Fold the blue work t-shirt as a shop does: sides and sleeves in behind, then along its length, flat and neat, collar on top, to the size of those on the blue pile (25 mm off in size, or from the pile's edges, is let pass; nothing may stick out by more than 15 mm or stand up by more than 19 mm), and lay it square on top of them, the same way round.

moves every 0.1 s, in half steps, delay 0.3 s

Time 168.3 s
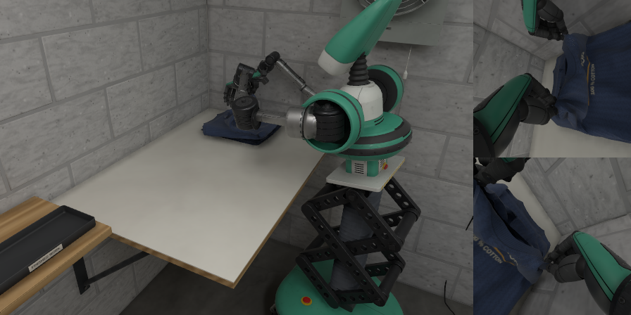C528 R521649704507597523405500530000t514543623i521553626m504543624r487547622l472549609e605644656 L499649662476597500512503401000t514459624i521451625m505455624r488453622l472452610e510617554

hold
B498499500
B489499500
R502498500 B475498500
B461497499
B450496499
L510492495 B445496499
B445496499
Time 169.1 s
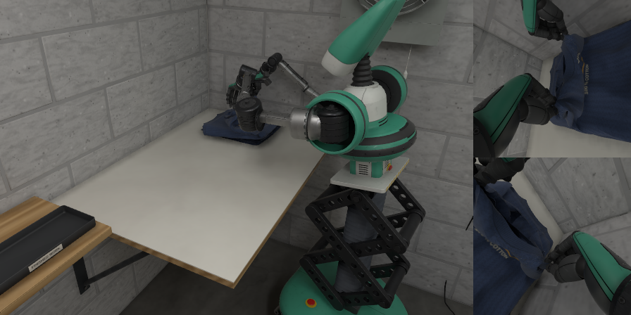C528 R529650699508597523405501531000t514543623i521553626m504543624r487547622l472549609e613644651 L506649657476597500512503401000t514459624i521451625m505455624r488453622l472452610e519617549

B451496499
B461497500
B474498500
hold
hold
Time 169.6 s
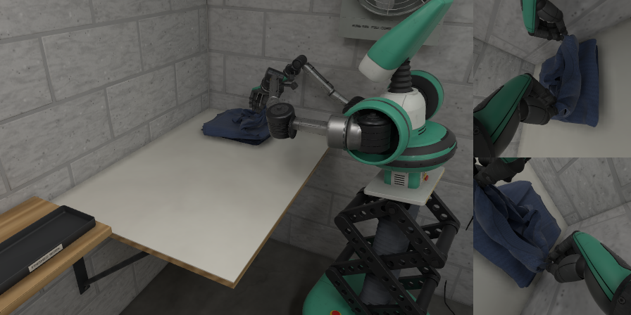C528 R552648685507597523405500531000t514543623i521553626m504543624r487547622l472549609e633644638 L530648643475597501512504401000t514459624i521451625m505455624r488453622l472452610e538617537

hold
hold
hold
hold
hold
